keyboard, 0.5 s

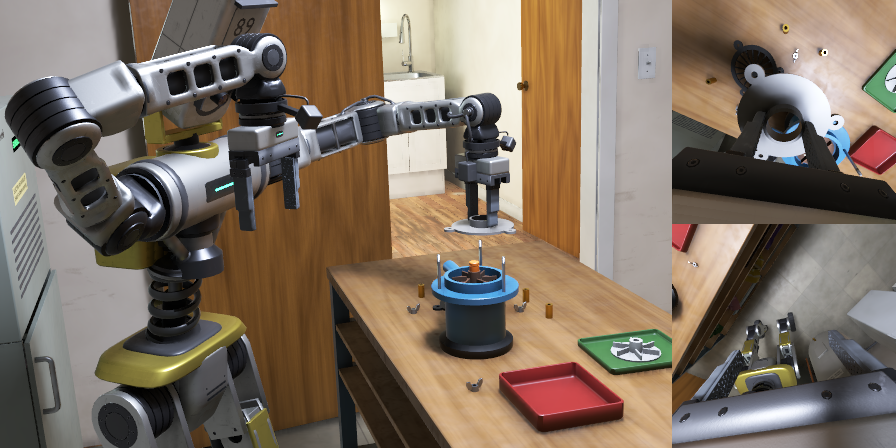R -108 274 1146, 0 100 0, -44 0 -90, 110. L 259 425 1615, 0 100 0, 49 0 -87, 49. Base. Camera 1497, -2 25 97, 100 6 0

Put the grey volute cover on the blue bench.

L> d34 f55 w118 x10
